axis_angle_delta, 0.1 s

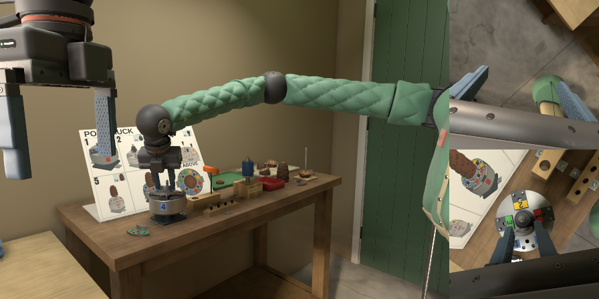R 870 62 113, 11 -41 -91, -97 -25 0, 33. L 705 567 294, 0 0 -100, 0 -100 0, 110. Base. Camera 447 827 350, 30 -94 -16, -95 -30 -1

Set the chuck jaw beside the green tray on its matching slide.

right position: 0.0 0.0 -0.1; gripper: 0.0
left position: 0.0 0.0 0.0
base: 0.0 0.0 0.0
